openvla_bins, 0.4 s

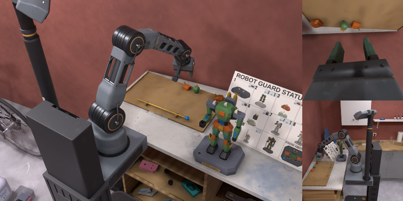R 171 -141 1620, 19 47 86, -95 -13 28, 54. Base. Camera 1121, -4 -77 -64

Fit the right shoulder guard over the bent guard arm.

132 126 176 85 78 66 146 128 128 128
